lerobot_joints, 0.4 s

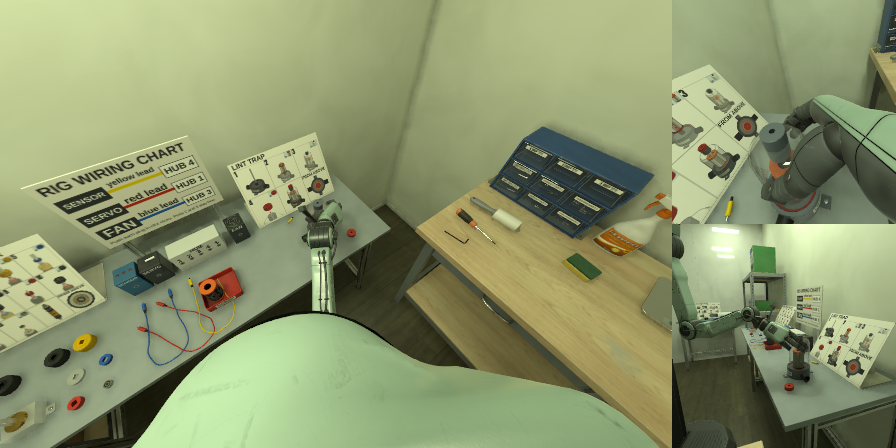R joints 15 5 105 -10 -53 72, 690 -157 151, 69 27 -67, 36 -93 0, 89, tips 19 4 149, 31 113 150, 8 112 150, -13 51 67. Torso joints 745. Camera 101 -25 867, 57 -20 -80, -33 -94 0
{"j1.pos": 15.3, "j2.pos": 5.4, "j3.pos": 104.8, "j4.pos": -9.5, "j5.pos": -53.3, "j6.pos": 72.4, "grip.pos": 77, "thumb_x.pos": 19.3, "thumb_y.pos": 4.4, "thumb_z.pos": 149.2, "index_x.pos": 30.6, "index_y.pos": 112.8, "index_z.pos": 150.4, "middle_x.pos": 8.1, "middle_y.pos": 112.4, "middle_z.pos": 149.9, "ring_x.pos": -13.3, "ring_y.pos": 51.4, "ring_z.pos": 67.3, "t1.pos": 745.3}

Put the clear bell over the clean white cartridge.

{"j1.pos": 15.2, "j2.pos": 4.6, "j3.pos": 101.3, "j4.pos": -10.3, "j5.pos": -49.1, "j6.pos": 73.5, "grip.pos": 65, "thumb_x.pos": 20.7, "thumb_y.pos": 22.5, "thumb_z.pos": 149.2, "index_x.pos": 29.8, "index_y.pos": 103.7, "index_z.pos": 151.4, "middle_x.pos": 8.2, "middle_y.pos": 103.5, "middle_z.pos": 149.7, "ring_x.pos": -13.3, "ring_y.pos": 51.4, "ring_z.pos": 67.3, "t1.pos": 745.3}
